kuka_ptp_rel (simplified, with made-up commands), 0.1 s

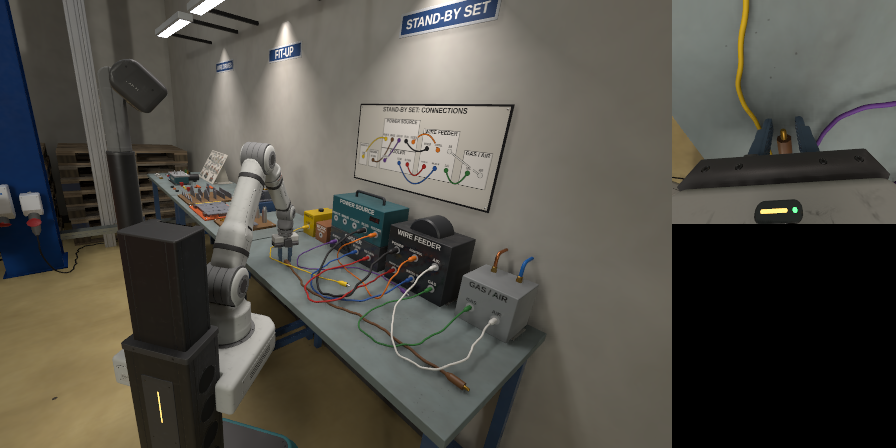R joints -2 29 110 0 41 -39, 560 16 12, 0 -1 -100, 66 -75 0, 32. Torso joints 439. Base. Camera -637 -457 616, 93 19 -31, 23 -97 7

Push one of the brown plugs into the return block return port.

PTP_REL {A1 0.27, A2 -0.30, A3 0.53, A4 0.00, A5 -0.24, A6 -0.27}
